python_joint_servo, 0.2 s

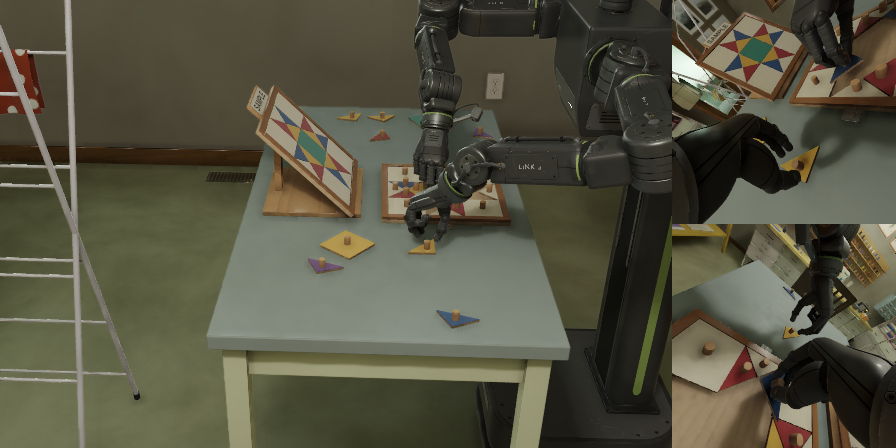R joints 90 10 -104 104 73 -42 24, 395 143 52, -1 -1 -100, 21 98 -1, 6, tips 13 31 105, 20 51 105, 5 48 105, -8 34 53, -18 33 48. L joints 98 89 -116 125 75 -38 7, 420 312 39, 0 0 -100, -85 53 0, 25, tips 12 -21 104, 20 -58 105, 5 -58 105, -8 -33 55, -17 -33 50. Torso joints 645. Base. Camera 540 1665 797, 3 -88 -48, -100 -4 0
right.servo_j([1.573, 0.183, -1.819, 1.816, 1.265, -0.726, 0.415])
right.gripper.move(0.006)
right.move_thumb(0.013, 0.031, 0.105)
right.move_index(0.020, 0.051, 0.105)
right.move_middle(0.005, 0.048, 0.105)
right.move_ring(-0.008, 0.034, 0.053)
right.move_little(-0.018, 0.033, 0.048)
left.servo_j([1.703, 1.559, -2.029, 2.175, 1.301, -0.659, 0.130])
left.gripper.move(0.025)
left.move_thumb(0.012, -0.021, 0.104)
left.move_index(0.020, -0.058, 0.105)
left.move_middle(0.005, -0.058, 0.105)
left.move_ring(-0.008, -0.033, 0.055)
left.move_little(-0.017, -0.033, 0.050)
torso.move(0.645)
base.move(0.000, 0.000, 0.000)

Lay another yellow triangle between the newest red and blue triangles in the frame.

right.servo_j([1.545, 0.166, -1.829, 1.795, 1.206, -0.718, 0.459])
right.gripper.move(0.003)
right.move_thumb(0.013, 0.033, 0.104)
right.move_index(0.019, 0.049, 0.105)
right.move_middle(0.005, 0.047, 0.105)
left.servo_j([1.703, 1.558, -2.029, 2.175, 1.302, -0.658, 0.130])
left.move_thumb(0.012, -0.020, 0.105)
left.move_ring(-0.008, -0.034, 0.055)
